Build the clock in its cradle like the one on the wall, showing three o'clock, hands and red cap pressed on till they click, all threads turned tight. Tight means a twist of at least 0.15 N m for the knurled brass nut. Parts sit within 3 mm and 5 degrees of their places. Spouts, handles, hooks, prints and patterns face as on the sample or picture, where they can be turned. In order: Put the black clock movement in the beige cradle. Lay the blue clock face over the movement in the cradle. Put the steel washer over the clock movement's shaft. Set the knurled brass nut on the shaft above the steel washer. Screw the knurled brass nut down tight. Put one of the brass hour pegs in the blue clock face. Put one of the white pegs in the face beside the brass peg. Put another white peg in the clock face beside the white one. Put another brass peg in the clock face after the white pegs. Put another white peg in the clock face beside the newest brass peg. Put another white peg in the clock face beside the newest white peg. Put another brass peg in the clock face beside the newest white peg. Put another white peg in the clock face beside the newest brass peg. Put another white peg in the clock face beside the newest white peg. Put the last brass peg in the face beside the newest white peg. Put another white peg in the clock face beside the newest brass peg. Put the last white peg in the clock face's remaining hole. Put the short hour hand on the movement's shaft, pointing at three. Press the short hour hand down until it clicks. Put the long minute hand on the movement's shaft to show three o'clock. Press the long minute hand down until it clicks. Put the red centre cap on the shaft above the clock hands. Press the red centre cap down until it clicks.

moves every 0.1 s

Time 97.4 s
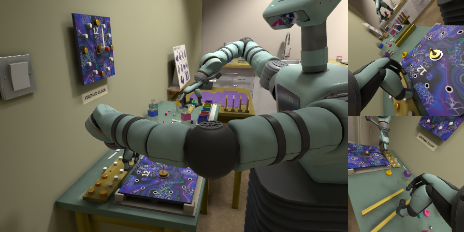C519 R515572476505597475402500480016t513519590i514560591m505536562e586516545 L463593401501600499483500401014t515479590i515442592m505463560e514543334

L453507484500459501500m500500503
L456507475500459502500
L458507471500460502500e501496496
L462507472500463502500e500495500
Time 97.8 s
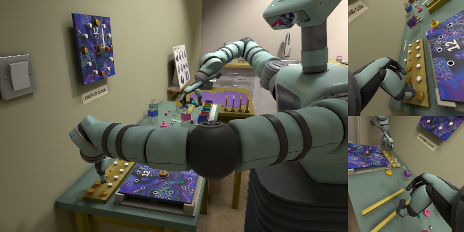C519 R515572476505597475402500480016t513519590i514560591m505536562e586516545 L444597391501600500542499409014t514479590i515442592m505463562e514543333

L473507480500474502500e499499503
L486508489500486501500
L495506495500494501500
hold
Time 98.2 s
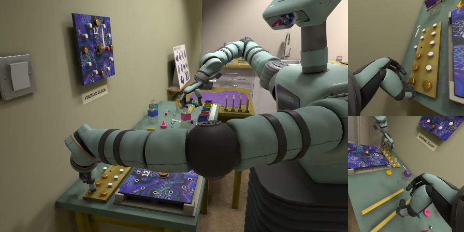C519 R515572476505597475402500480016t513519590i514560591m505536562e586516545 L438600387500600500559500419014t514479590i515442592m505463562e514543334

hold
hold
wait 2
L501500499
L502502499
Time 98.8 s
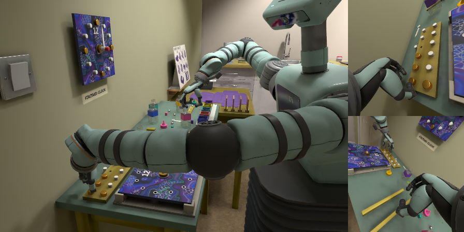C519 R515572476505597475402500480016t513519590i514560591m505536562e586516545 L438600386500600500559500419014t514479590i515442592m505463562e514543334

L502504499500499500500
L502506499
L501506500500500500500
L501506500
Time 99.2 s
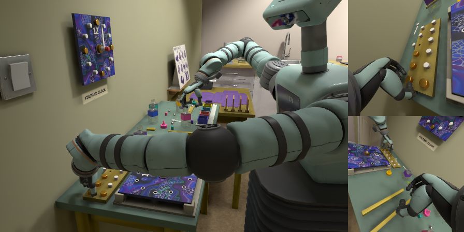C519 R515572476505597475402500480016t513519590i514560591m505536562e586516545 L438603386500600500560500420014t514479590i515442592m505463562e514545334

L502504500
L502501499
hold
L501499500
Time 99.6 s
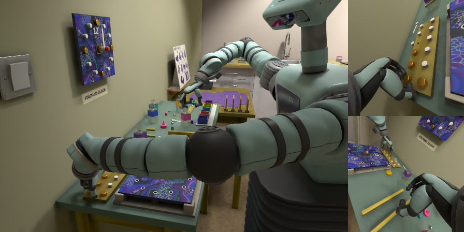C519 R515572476505597475402500480016t513519590i514560591m505536562e586516545 L438605386500600500559500420014t514479590i515442592m505463562e514546334

L501499500
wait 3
L502498499
hold
hold
L502498500t500497500i500503500
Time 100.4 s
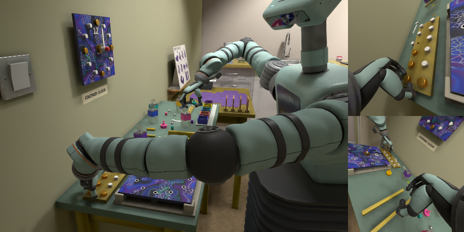C519 R515572476505597475402500480016t513519590i514560591m505536562e586516545 L438605386500600500559500420014t514479590i515442592m505463562e514546334

Lt500495500i500505500
Li500505500
Li500505500
Li500505500
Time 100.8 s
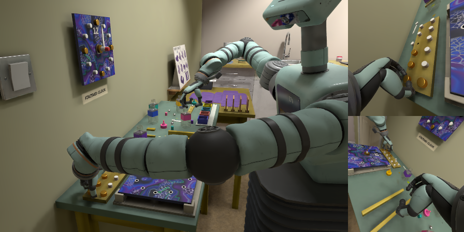C519 R515572476505597475402500480016t513519590i514560591m505536562e586516545 L438605386500600500559500420007t514475591i515446592m505463562e514546334

L502497499t500501499i501502499
L502490500t500497498i501505497m500500498
L505483502t501493496i502508495m500500497
L520480509t501492496
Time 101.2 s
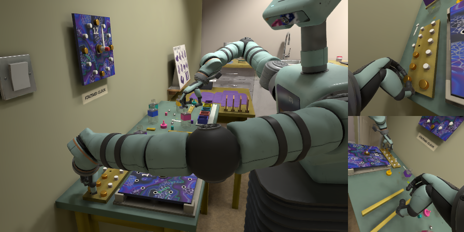C519 R515572476505597475402500480016t513519590i514560591m505536562e586516545 L439602387500600500559500420006t514475590i515449591m505463560e514543333

L535481518t501490497i501510496m500500497
L544485522t501491497e507473485
L548488524m500500497
L547489524t501490496i502510495
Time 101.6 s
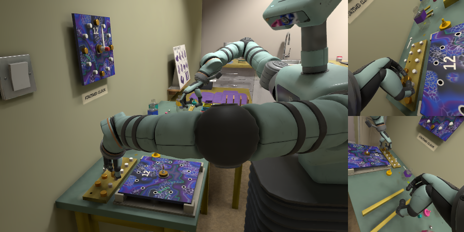C519 R515572476505597475402500480016t513519590i514560591m505536562e586517545 L456595396499600500560500420006t515475590i515449592m505463557e518532325

L543491522m500500497
L531498516
L518504509
L508504503m500500498
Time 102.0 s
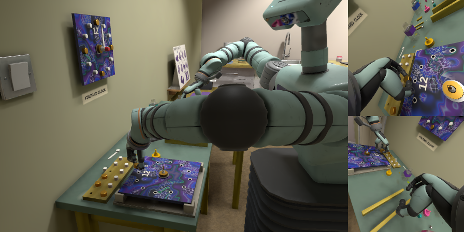C519 R515572476505597475402500480016t513519590i514560591m505536562e586517545 L469595403499600500560500420006t515475590i515449592m505463555e519526325

L503501500
hold
hold
hold
L501502500
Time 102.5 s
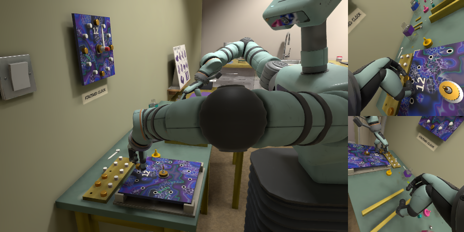C519 R515572476505597475402500480016t513519590i514560591m505536562e586517545 L470595403500600500559500420006t515475590i515449592m505463553e519527325

L501506500
L501506500
L501504500
L501503499
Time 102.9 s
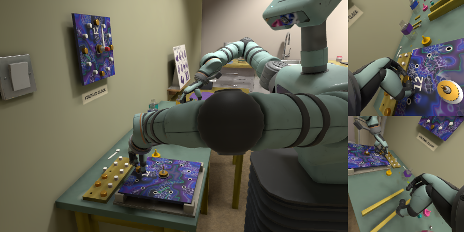C519 R515572476505597475402500480016t513519590i514560591m505536562e586517545 L469598404500600500559500420006t515475590i515449592m505463553e518528325

L501502499
L501502499
hold
hold
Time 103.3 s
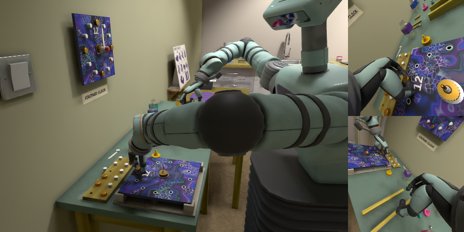C519 R515572476505597475402500480016t513519590i514560591m505536562e586517545 L469598404500600500559500420006t515475590i515449592m505463553e518529325

hold
hold
L502500500t501493497i502508496m500499500
L502499500t500498499i500503499m500499500
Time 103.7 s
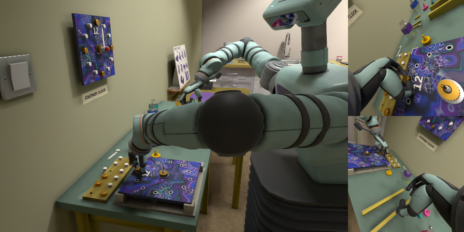C519 R515572476505597475402500480016t513519590i514560591m505536562e586517545 L469599404500600500559500420006t515475590i515449592m505463553e518529325

L502497499t500501500i500499500m500501500
L502495499t500502500m500501500
L501491499t500502500i500498500
L500488500t500502500
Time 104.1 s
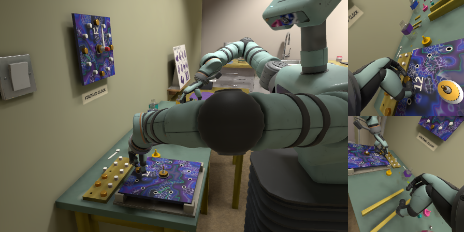C519 R515572476505597475402500480016t513519590i514560591m505536562e586517545 L469597404500600500559500420008t514476590i515447592m505463553e518528325

L497492505t500501500i500498500
L494499509t500499500i499498500m500500504
L495508507t500499500m500500505e495505510
L499513502m500500505e496507507
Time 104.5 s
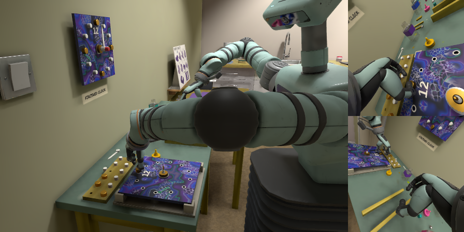C519 R515572476505597475402500480016t513519590i514560591m505536562e586516545 L467597406500600500559500420009t514476590i514445592m505464556e517528328

L501513499m500500505e497508504
L501513499m500500504
L501512499t500502503
L500509499t501503504
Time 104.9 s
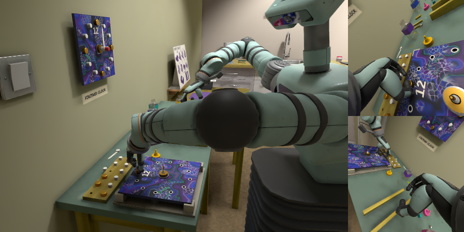C519 R516571475505597475402500480016t513519590i514560591m505536562e586516545 L468599406499600500559500420007t513474586i514445592m505464561e516529329

L499500500t502504505
L498491500t502505506
L494489502500498500500t502505506
L488492505501496500500t500502503
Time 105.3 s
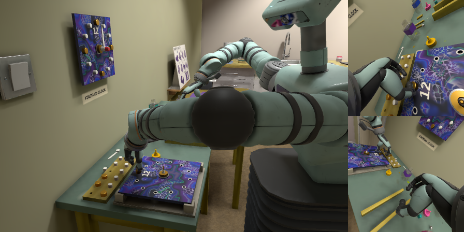C519 R515572476505597475402500480016t513519590i514560591m505536562e586517545 L465597407501600499560499420011t515478592i514445592m505464561e516528330

L474498510501492501500t499499499i500500499
L460503515500488501500m500500501
L453506518500487500500
L453507518500487501500t500499499
